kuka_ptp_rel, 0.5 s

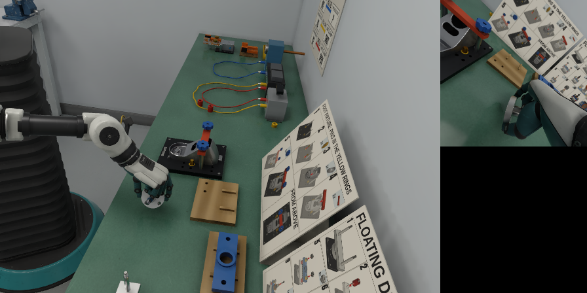R joints -10 52 88 32 -48 35, 394 -575 875, -3 -1 -100, 89 -45 -2, 37, tips 15 11 124, 15 81 125, 6 45 63, -10 42 56, -22 42 51. Torso joints 442. Base. Camera 247 -1192 1511, 38 71 -59, 91 -41 10

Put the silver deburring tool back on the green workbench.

PTP_REL {A1 14.78, A2 -17.50, A3 -19.78, A4 -47.85, A5 -6.90, A6 -8.94}
GRIP(21.6)
